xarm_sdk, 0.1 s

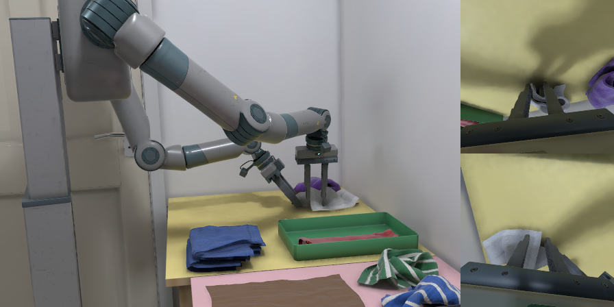R 709 -6 822, 5 18 -98, -97 26 0, 39. L 679 72 781, 55 -27 -79, 44 90 0, 30. Base. Camera -43 -1545 1267, 29 94 -17, 95 -30 -5
right.set_servo_cartesian([708.7, -6.0, 821.9, -179.8, 11.0, -105.0])
right.set_gripper_position(257)
left.set_servo_cartesian([678.6, 72.2, 781.2, -179.8, 37.7, 154.1])
left.set_gripper_position(196)
base.move(0.0, 0.0, 0.0)

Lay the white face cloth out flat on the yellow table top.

left.set_servo_cartesian([678.5, 72.4, 782.1, -179.8, 37.6, 154.1])
left.set_gripper_position(130)
